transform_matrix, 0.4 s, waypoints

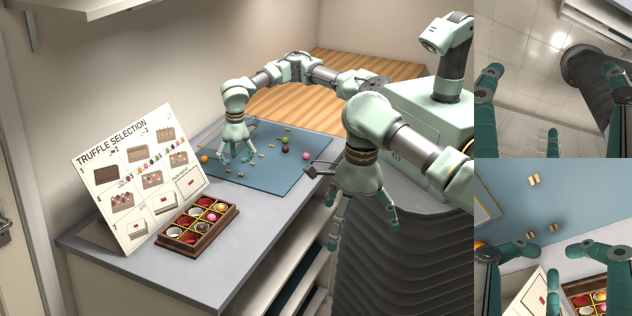R 368 -491 926, 0 1 -100, 24 97 1, 37, tips 0 -26 133, 23 14 132, -23 13 133. L 409 192 1159, 0 0 -100, 0 -100 0, 142, tips 0 82 147, 71 -41 147, -71 -41 147. Base. Camera 946 860 1786, -34 -79 -50, -92 40 0
right matrix: -0.970 0.244 0.002 0.368 0.244 0.970 0.006 -0.491 0.000 0.006 -1.000 0.926; gripper: 0.037; thumb: 0.000 -0.026 0.133; index: 0.023 0.014 0.132; middle: -0.023 0.013 0.133
left matrix: 1.000 0.001 -0.002 0.409 0.001 -1.000 0.000 0.192 -0.002 0.000 -1.000 1.159; gripper: 0.142; thumb: 0.000 0.082 0.147; index: 0.071 -0.041 0.147; middle: -0.071 -0.041 0.147
base: 0.000 0.000 0.000

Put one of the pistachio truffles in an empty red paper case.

right matrix: -0.954 0.300 -0.003 0.250 0.300 0.954 0.004 -0.619 0.004 0.003 -1.000 0.903; index: 0.023 0.013 0.133; middle: -0.023 0.013 0.132
left matrix: 1.000 0.000 -0.003 0.409 0.000 -1.000 0.000 0.192 -0.003 0.000 -1.000 1.159
